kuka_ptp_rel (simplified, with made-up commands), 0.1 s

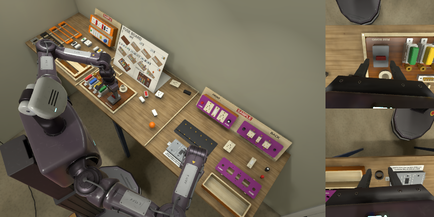R joints 99 62 -112 99 -75 2 -71, 464 -335 116, 0 0 -100, -31 95 0, 46. L joints 94 79 -111 115 -74 -7 135, 376 359 93, 0 0 -100, -17 99 0, 58. Torso joints 808. Base. Camera 167 -528 1270, 30 44 -85, 84 -55 0

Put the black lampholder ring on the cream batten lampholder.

R: PTP_REL {A1 -1.69, A2 -3.99, A3 -1.33, A4 -5.46, A5 2.56, A6 1.12, A7 -7.86}
R: GRIP(52.0)
L: PTP_REL {A1 0.20, A2 -1.47, A3 -0.14, A4 -1.07, A5 0.18, A6 0.44, A7 -8.94}
SET_torso({t1 5.4})
